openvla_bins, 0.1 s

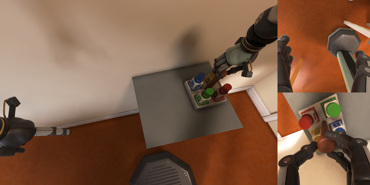R 358 -87 552, 5 40 92, -100 -6 8, 31, tips 0 -20 144, 23 12 144, 0 29 147, -23 13 144. L -307 145 427, 6 41 91, 97 -22 3, 126, tips 0 76 145, 23 -74 147, 0 -74 147, -23 -74 147. Base. Camera 707, -6 -41 -91

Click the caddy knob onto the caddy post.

128 129 129 128 128 128 34 128 129 126 128 127 128 128 131 130 128 127 127 128 128 128 128 128 128 255 128 128 128 128 128 128 128 128 128 128 128 128 128 128 128
